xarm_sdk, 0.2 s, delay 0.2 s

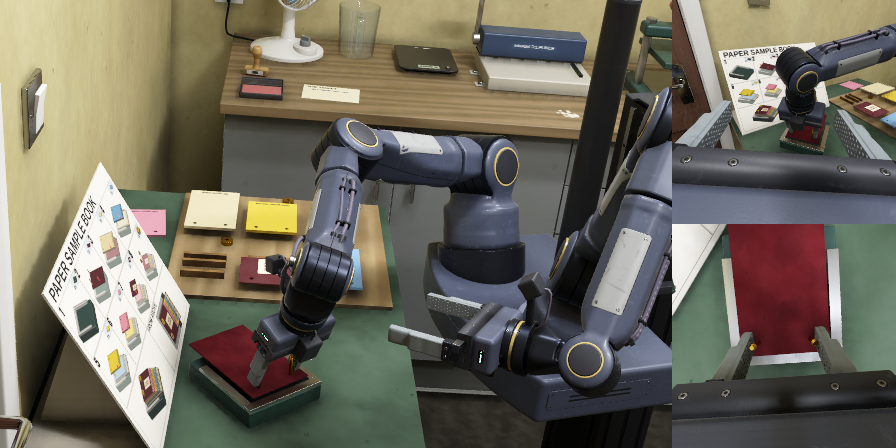R 524 119 67, 14 -35 -92, -92 -38 1, 65. L 405 327 270, 69 -72 -7, -72 -68 -9, 110. Base. Camera 920 1366 966, -32 -84 -44, -95 31 9
right.set_servo_cartesian([524.4, 119.1, 67.4, 179.7, -22.4, -67.4])
right.set_gripper_position(501)
left.set_servo_cartesian([405.0, 326.7, 270.2, -126.5, -83.2, -99.9])
left.set_gripper_position(850)
base.move(0.0, 0.0, 0.0)

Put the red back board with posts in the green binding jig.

right.set_servo_cartesian([524.1, 116.8, 58.3, 179.7, -22.9, -68.0])
right.set_gripper_position(417)
left.set_servo_cartesian([405.1, 326.6, 270.1, -126.4, -83.2, -100.0])
base.move(0.1, 0.1, 0.0)
